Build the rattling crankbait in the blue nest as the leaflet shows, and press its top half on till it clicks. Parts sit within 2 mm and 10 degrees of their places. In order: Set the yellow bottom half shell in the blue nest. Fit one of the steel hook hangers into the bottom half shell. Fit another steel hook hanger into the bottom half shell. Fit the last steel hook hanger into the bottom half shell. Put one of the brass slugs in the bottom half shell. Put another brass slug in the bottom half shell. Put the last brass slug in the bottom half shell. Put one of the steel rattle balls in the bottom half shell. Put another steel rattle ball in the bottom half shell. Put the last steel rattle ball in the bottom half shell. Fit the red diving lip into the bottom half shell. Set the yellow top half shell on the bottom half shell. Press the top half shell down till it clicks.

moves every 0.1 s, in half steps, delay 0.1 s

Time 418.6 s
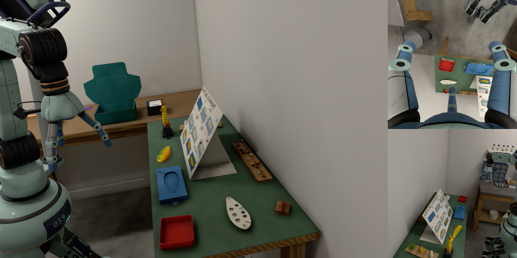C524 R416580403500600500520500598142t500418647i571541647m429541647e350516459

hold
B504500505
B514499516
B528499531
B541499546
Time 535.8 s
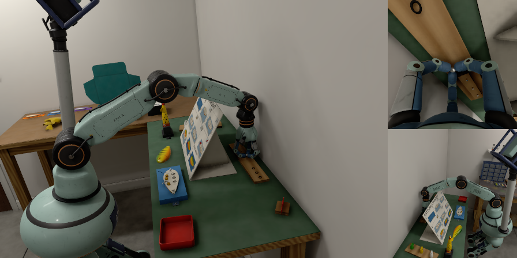C524 R541659514500600501436499577008t500489633i511506634m489506634e465567487

Rt500502497i495497496m505497496
Rm505497496
hold
hold
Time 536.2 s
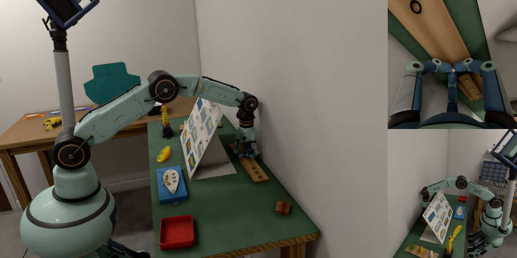C524 R541660514500600501436499577007t500489632i511506633m490506632e465567487

R500494500
R500488500
R500484500
R499480497
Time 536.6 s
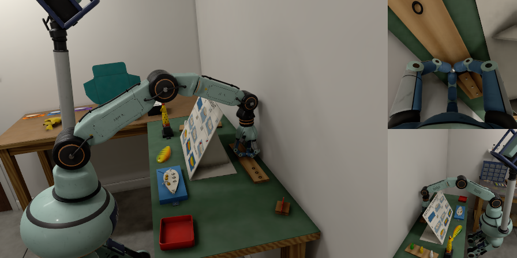C524 R541658514500600501436499577007t500489632i511506632m490506632e464567487

R497470492
R490462482500502500500
R479460455501506503500
R466464429503510503500
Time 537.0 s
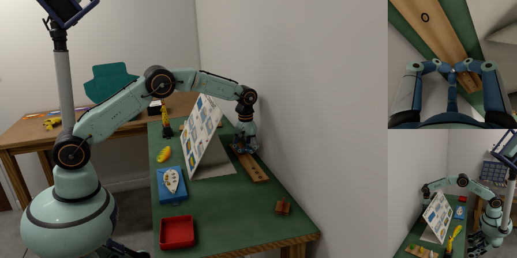C524 R540651511500600501437499578007t500489632i511506632m490506632e462562486

R460478415503510503500
R458490410503512503500
R456494409502512505500
R451496409502512505500
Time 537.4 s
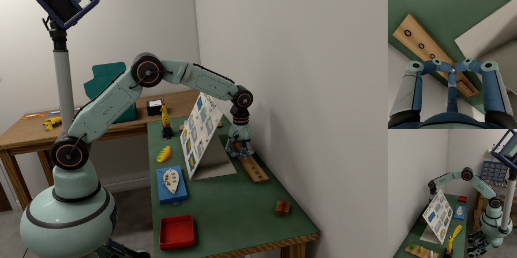C524 R531647492498600503444496583007t500489632i511506632m490506632e456549476

R441498418503512503500
R431500429501514503500
R419500441497514501500
R412498453496512498500
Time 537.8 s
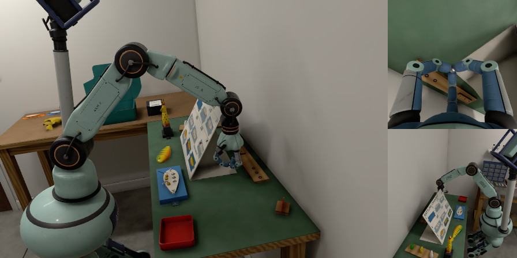C524 R517647475496600505453494588007t500489632i511506632m490506632e448539468

R406496461496512498500
R402498468498512499500
R402500475497510501500
R402500483496508500500
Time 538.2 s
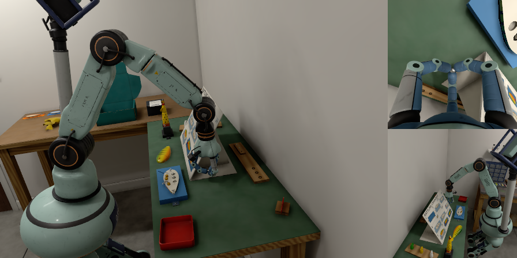C524 R496647466499600504461496592007t500489632i511506632m490506632e434528464

R401502501
R404504517498500499500
R410512527496498500500
R423518528496496500500
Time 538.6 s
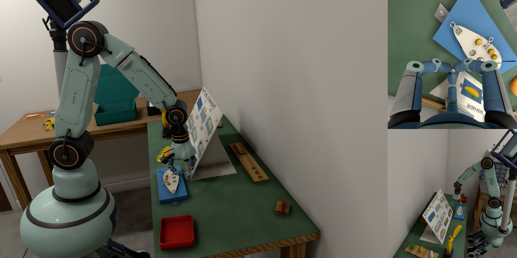C524 R474648467500600502463499593007t500489632i511506632m490506632e419520465

R451524519
R478526510
R494518504
hold
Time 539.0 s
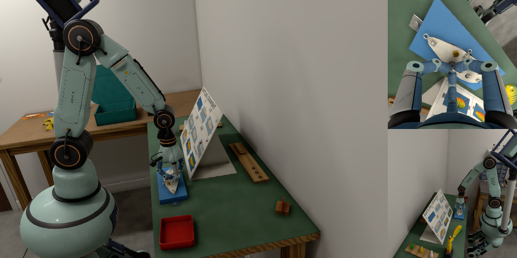C524 R465653471500600500462500592007t500489632i511506632m490506632e416519466

R500500500500498500500
hold
hold
R503504499
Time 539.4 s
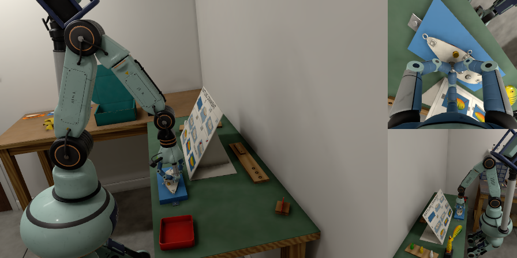C524 R465653471500600500461500592007t500489632i511506632m490506632e416519466

R503508499
R500510500
R500510500
R500508500
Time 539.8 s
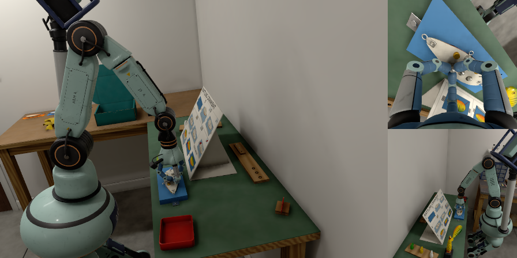C524 R466655471500600500461500592007t500489632i511506632m490506632e418519466

R500504500
R500502500
hold
hold
Rt500502499i496499498m503498498
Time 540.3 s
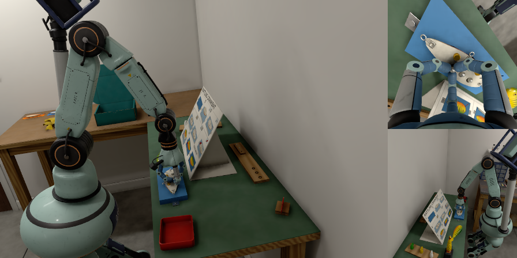C524 R466656471500600500461500592007t500489632i511506632m490506632e419520466

Rt500501499i499500499m501499499
Rt500499500i501500500m499501500
Rt500497500i503501500m497502500
Rt500497500i503501500
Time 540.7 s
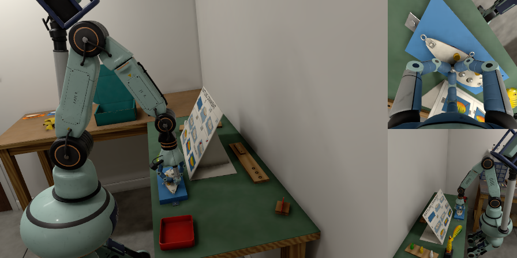C524 R466656471500600500461500592010t500488632i512506633m488506633e419520466

hold
Rt500498500i501501500
hold
Ri500501500
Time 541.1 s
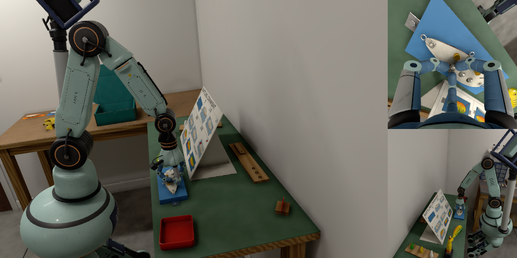C524 R466656471500600500461500592015t500484632i514507633m486508632e419520466

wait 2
R500492500t500499500i501501500m499501500
R500480500500502500500
R503466499500508500500
R511458494500514500500
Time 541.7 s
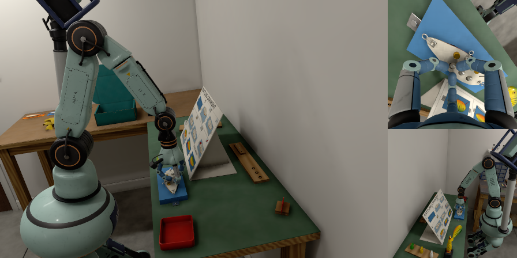C524 R466653471500600500461500592017t500484632i515508633m486508632e417519466

R537458482500528500500
R565466468500544500500
R584482462501556498500
R590494458501564498500
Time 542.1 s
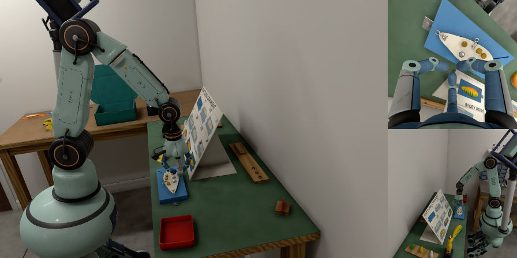C524 R473645467500600500482500598018t500483632i515509633m485508633e415518465

R591500456501568498500
R591500456501574498500
R590500458502578496500
R587500459502578496500
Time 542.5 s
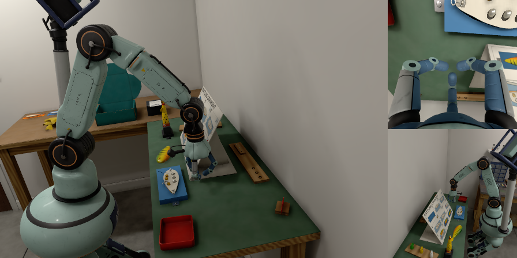C524 R493644458501600501533499594018t500483632i515509633m485508633e428524462

R585500460502576496500
R585500460502578496500
R585500460503580497500
R588500457503580497500
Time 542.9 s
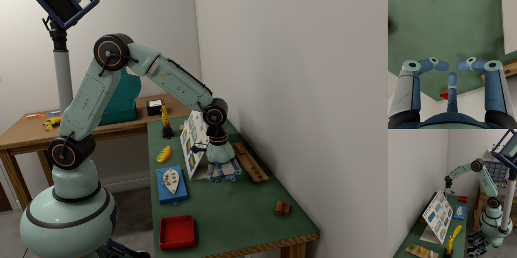C524 R513644449504600501581496559018t500483632i515509633m485508633e440532458

R590500458503576497500
R590500458503572497500
R591500456503568497500
R588500457503560497500
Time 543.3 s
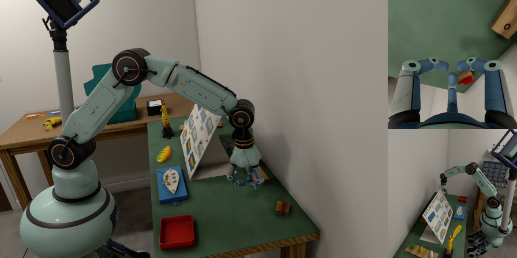C524 R533643439505600502600495504018t500483632i515509633m485508633e453544453

R585502460501550498500
R576506464501540498500
R553512476502526496500
R530516487501512498500
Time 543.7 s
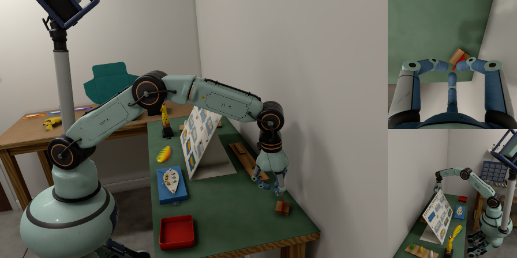C524 R551644431506600501594495466018t500483632i515509633m485508633e465561448

R511510494
R503504497499500497500
hold
hold
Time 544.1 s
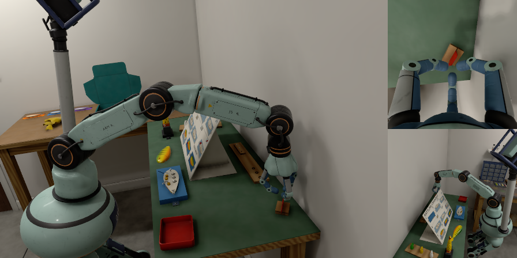C524 R555646429507600501592494460018t500483632i515509633m485508633e468567446

hold
R506512501501498498500
R509526500502494496500
R510536498500494496500
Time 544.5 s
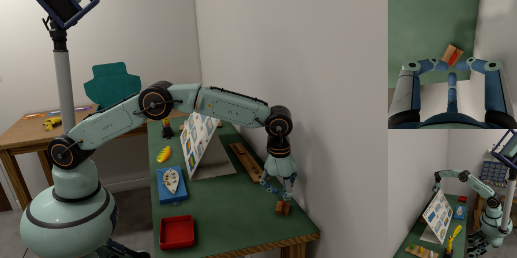C524 R555647429508600501592493461018t500483632i515509633m485508633e468567446

R507538499500494496500
R504532500
R503524499
hold
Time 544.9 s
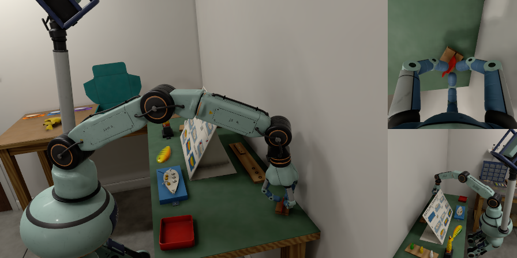C524 R557655428511599502593491465017t500483632i515508633m485508633e469570445

hold
Ri501502500
hold
Rt500505500i496499500m504498500
hold
Ri496498500m504498500
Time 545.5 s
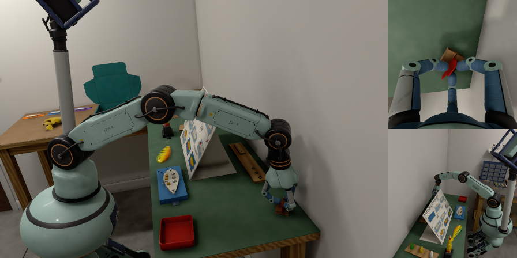C524 R557656428511599502593491465016t500484632i514508632m486508633e469570445

Rt500504500i496498500m504497500
R499500502t500504500i496498500m504497500
Rt500504500i496498500m504497500
Rt500498500i496497500m500500499
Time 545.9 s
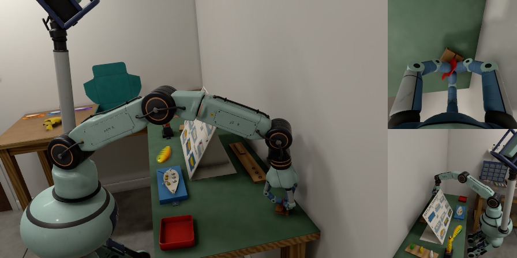C524 R557656429510599502593491465005t500490632i509506633m491505633e469571445

Rt500498500i495497500
Rt500502499i499499499m502499499
Rt500505498i497498496m505497497
Rt500507496i495496494m508495495
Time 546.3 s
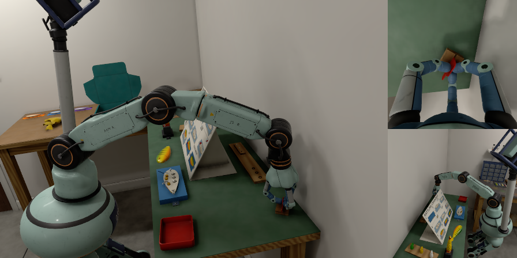C524 R557656429510599502593491465003t500488633i506504634m491505632e469571446

Rt500506496m508495495
hold
hold
R500494500
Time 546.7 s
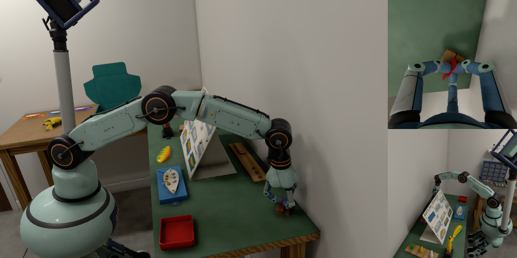C524 R557656429510599502593491465000t500491632i506505632m494505632e469571446

R500488500
R500484500i494496495
R500480500
R499468502500496500500
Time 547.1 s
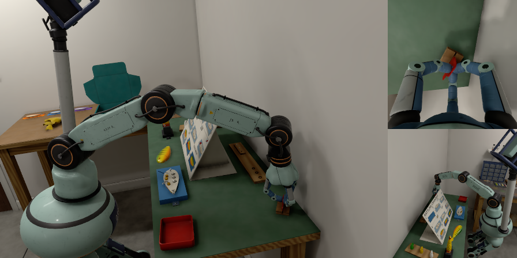C524 R557653429510599502593491465000t500491632i506505632m494505632e469570446

R491456505499492502500
R464456521501488503500
R438464540502482505500
R420478549504478506500
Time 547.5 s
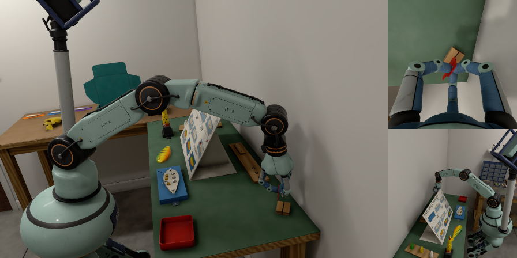C524 R552645432509600503596492472000t500491632i506505632m494505632e466563447

R414492553506474507500
R414498553505472509500
R414500553507470510500
R413500555507468508500
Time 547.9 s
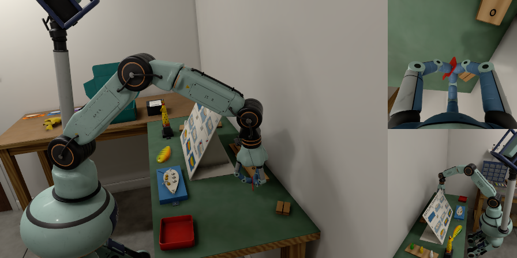C524 R533643443503600507600498491000t500491632i506505632m494505632e455546453

R413500555509466509500
R413500555509466509500
R414500553509466509500
R413500555512464508500
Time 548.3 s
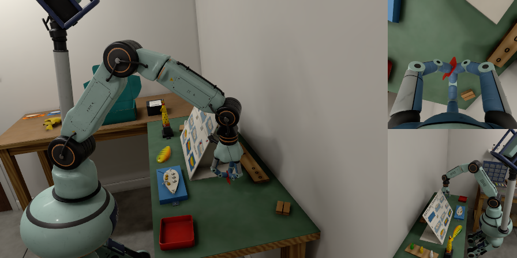C524 R513643455495599513599503517000t500491632i506505632m494505632e445536457

R414500553513464506500
R414500553513464506500
R414498553513466506500
R414498553513468506500
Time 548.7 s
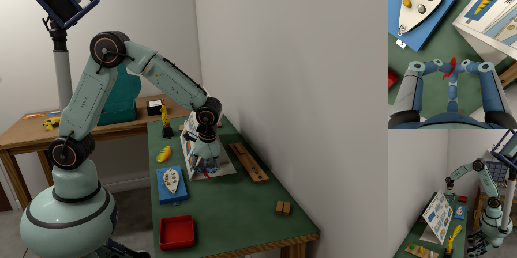C524 R493643467487597519590504543000t500491632i506505632m494505632e436529461

R414500553514468504500
R415500556514470504500
R416500554514472504500
R416500554514474504500
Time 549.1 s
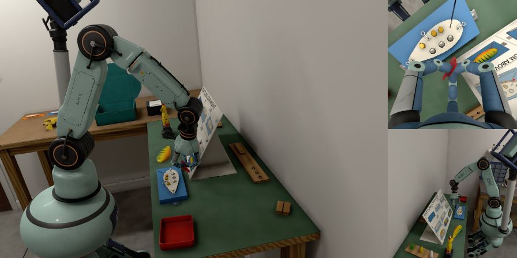C524 R474643479480595524578501563000t500491632i506505632m494505632e426523464

R414502553512476503500
R420510549510480502500
R432518543508484502500
R457526526506490501500
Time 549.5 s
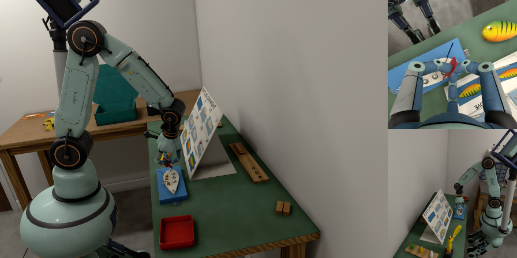C524 R455645490474592528566496575000t500491632i506505632m494505632e418520466

R482528510
R497518501
R500506500
hold
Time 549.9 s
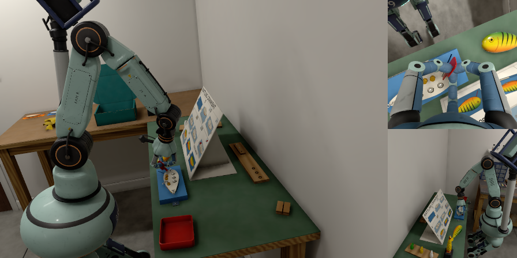C524 R451649492473592529564495577000t500491632i506505632m494505632e420520467

hold
hold
R503506499501498498500
R502512501499496497500
R502510501
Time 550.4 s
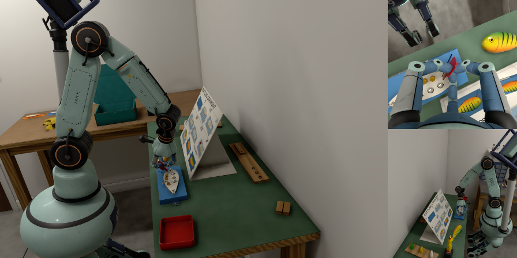C524 R451650492473592529563494577000t500491632i506505632m494505632e420520467

hold
R499502497
hold
hold
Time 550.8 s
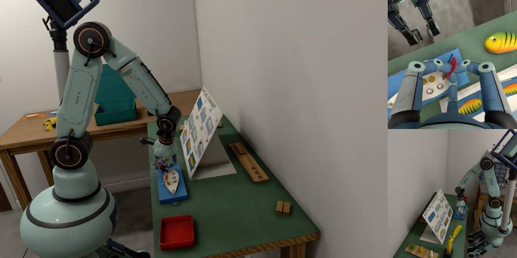C524 R452651492473592528562494578000t500491632i506505632m494505632e421521468

R501500503
R500502500
hold
hold
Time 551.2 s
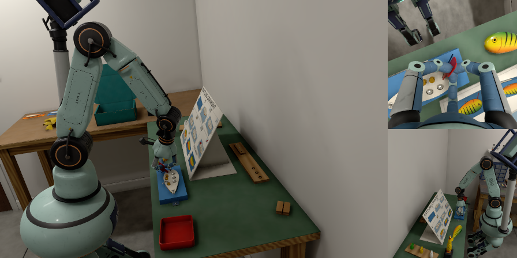C524 R451651492473592528562494578000t500491632i506505632m494505632e421521468

hold
R502502501
R500504500
R500504500
hold
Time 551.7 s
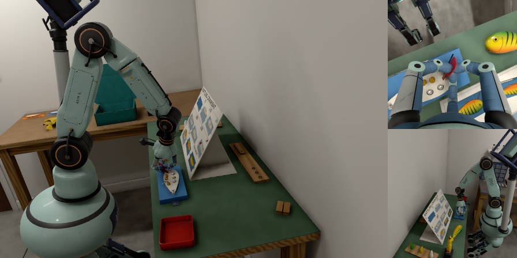C524 R452652492473592528562494578000t500491632i506505632m494505632e422521468

hold
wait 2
R499500502497502497500
R499500502494502493500
R497500501495500491500
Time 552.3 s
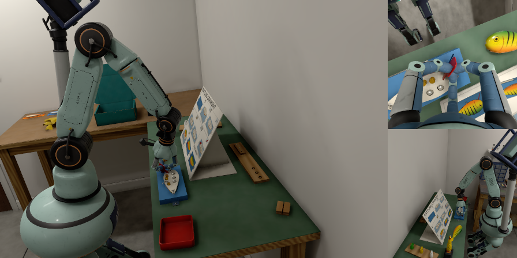C524 R452652492475593527563494578000t500491632i506505632m494505632e422521468

R497502501495500491500
R499502502495500496500
R498502499496500498500
hold
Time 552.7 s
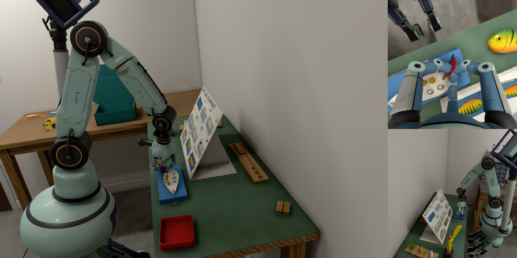C524 R451653493480595524563494578000t500491632i506505632m494505632e419520468

R498502499499500497500
R500502500497500497500
R499500502497500497500
R498502504493500492500
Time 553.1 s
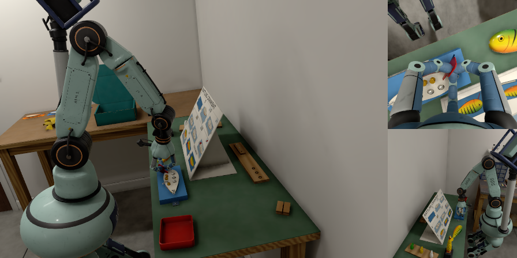C524 R451653492481596522562494578000t500491632i506505632m494505632e418520468

R497504503491500487500
R497504501
hold
hold
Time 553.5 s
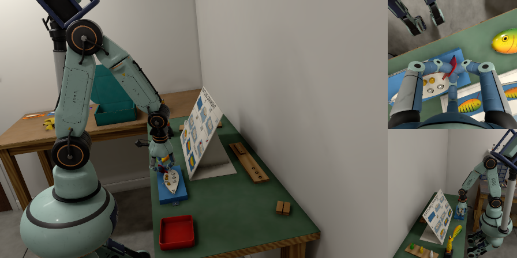C524 R451654493488598518562493578000t500491632i506505632m494505632e415519469

hold
hold
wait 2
R500504500494500495500
R500508500487500490500
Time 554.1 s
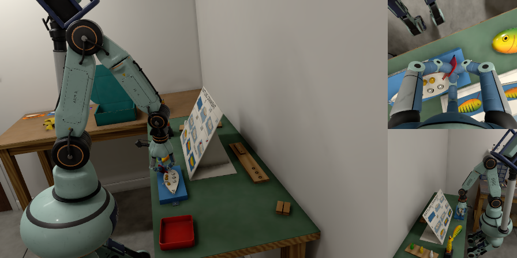C524 R451654493488598518562493578000t500491632i506505632m494505632e415519469

R500508500488500488500
R500506500490500489500
R500504500492500490500
R499502502494500493500
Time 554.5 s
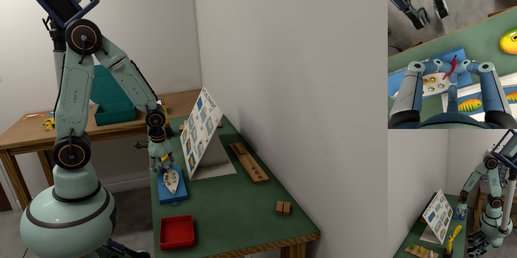C524 R451655492496599510562495579000t500491632i506505632m494505632e414518470

R500500500497500497500
R500500500
hold
hold
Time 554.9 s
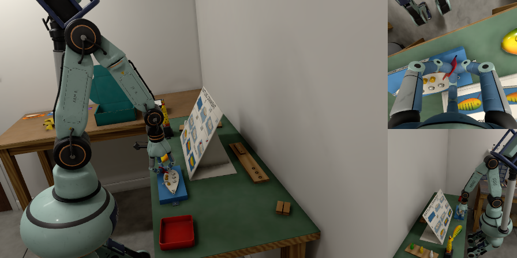C524 R451656492499600507561495579000t500491632i506505632m494505632e413518470

Rt500504498i496497497m504496497
Rt500501499i498499499m502499499
Rt500499500i501501500m499501500
Rt500497500i503502500m497502500
Rt500495500i504502500m496502500
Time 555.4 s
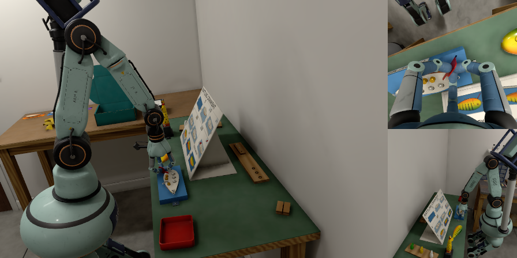C524 R451656492499600507561495579002t500489632i507505633m493505632e413518470

Rt500493500i506503500m494503500
Rt500496500i505502500
Rm496501500
hold
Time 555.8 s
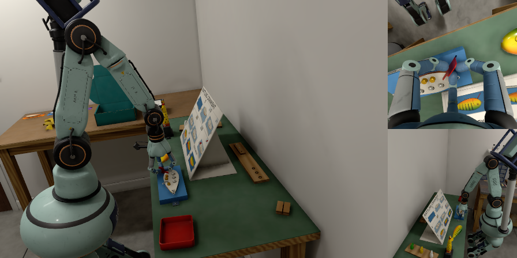C524 R451656492499600507561495579014t500483632i513508632m488508632e413518470

hold
hold
R500486500
R501472498498500499500
R507458490496500500500
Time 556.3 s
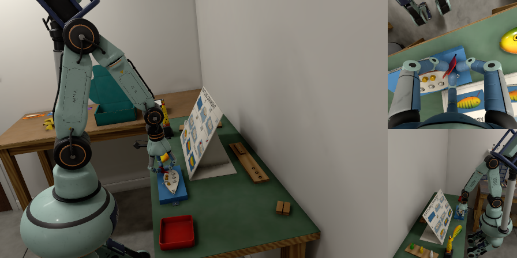C524 R451654492499600507561495579016t500483632i513508632m487508632e412518469

R514452480494500499500
R522462466492500498500
R529476456494500499500
R525486461496500500500
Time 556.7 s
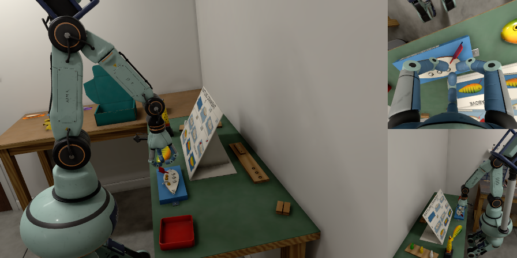C524 R455645486500600502561498579016t500483632i514508632m486508632e404515466

R516492474496500500500
R508496488
hold
hold
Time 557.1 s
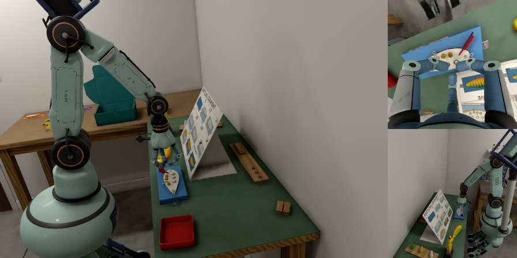C524 R458643482500600500561500579016t500483632i514508632m486508632e404515465

Rt500500501m499500501
Rt500493507i507504507m493504507
Rt500476514i525514515m475514516
Rt500454516i543525516m457525516
Rt500445508i545526508m455526508
